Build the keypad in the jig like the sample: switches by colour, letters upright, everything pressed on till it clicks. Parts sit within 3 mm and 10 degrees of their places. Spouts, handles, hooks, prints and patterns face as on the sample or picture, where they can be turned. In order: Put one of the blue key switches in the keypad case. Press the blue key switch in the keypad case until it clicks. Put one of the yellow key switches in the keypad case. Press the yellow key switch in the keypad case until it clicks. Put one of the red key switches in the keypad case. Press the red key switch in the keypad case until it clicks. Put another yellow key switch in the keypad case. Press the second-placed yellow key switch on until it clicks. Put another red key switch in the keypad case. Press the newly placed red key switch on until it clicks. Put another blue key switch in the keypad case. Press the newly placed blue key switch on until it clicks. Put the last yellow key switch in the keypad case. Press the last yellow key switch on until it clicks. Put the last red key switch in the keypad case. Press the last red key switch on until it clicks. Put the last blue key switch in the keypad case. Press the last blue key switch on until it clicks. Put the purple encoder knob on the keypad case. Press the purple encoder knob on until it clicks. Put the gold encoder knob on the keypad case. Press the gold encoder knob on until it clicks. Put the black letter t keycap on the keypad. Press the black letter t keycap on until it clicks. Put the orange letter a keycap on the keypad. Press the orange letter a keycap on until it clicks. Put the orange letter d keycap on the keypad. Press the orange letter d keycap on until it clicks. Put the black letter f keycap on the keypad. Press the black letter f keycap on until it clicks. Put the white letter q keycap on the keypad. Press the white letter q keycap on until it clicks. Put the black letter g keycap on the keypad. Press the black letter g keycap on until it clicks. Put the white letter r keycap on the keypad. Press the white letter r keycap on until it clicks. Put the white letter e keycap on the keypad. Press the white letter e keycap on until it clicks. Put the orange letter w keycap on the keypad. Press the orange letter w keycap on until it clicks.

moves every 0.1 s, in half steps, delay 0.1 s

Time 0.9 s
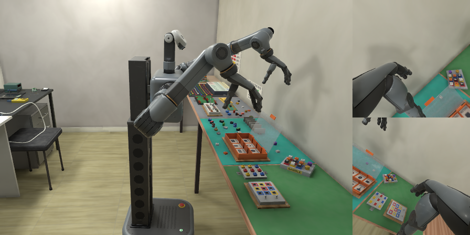C520 R560572485499600500600501496096t517487622i529606624m506607625r482607621e473588476 L624564571500600500400500503096t517513622i529394623m506393625r482393621e564541652

R500458500e500460500 L500460500e500460500
R499460501e500460500 L500460500e500460500
R499460501e499460501 L500462500e500460500
R500458500e500458500 L500460500e500460500
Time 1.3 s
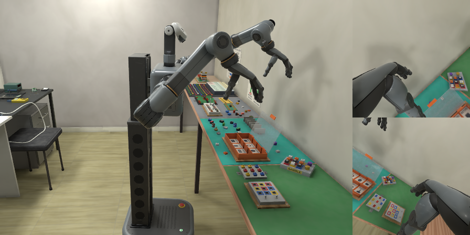C520 R560563485499600500600501496096t517487622i529606624m506607625r482607621e473579476 L624555571500600500400500503096t517513622i529394623m506393625r482393621e564532651

R500460500e500460500 L500460500e500460500
R500464500e499462501 L500464500e501462501
R500472500e494466503 L499470501e504464504
R500486500e494480503 L499484501e503478506
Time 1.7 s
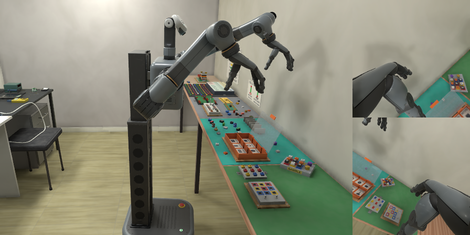C520 R560554485499600500600501496096t517487622i529606624m506607625r482607621e472568476 L624546571500600500400500503096t517513622i529394623m506393625r482393621e564521652

hold
hold
R501498501
hold
